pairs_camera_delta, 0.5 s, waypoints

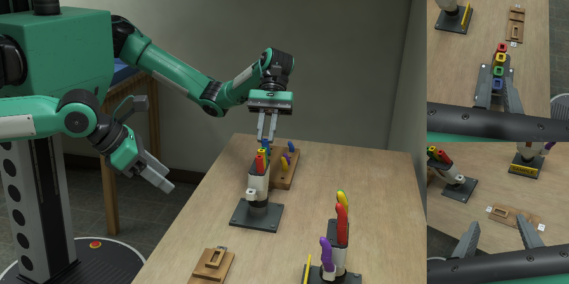R -97 71 914, 68 59 43, 23 38 -89, 58. L 130 -11 1164, -17 94 -30, -96 -9 26, 17. Base. Camera 1431, 1 -92 -39

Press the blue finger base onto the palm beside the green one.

R: position x=+0 y=-1 z=+1 rotation rx=-0.1 ry=+0.0 rz=+0.0 | L: position x=-1 y=+14 z=+5 rotation rx=-0.3 ry=+0.2 rz=+0.0 grip=-17 | base forward=+0 left=+0 turn_left=+0.0
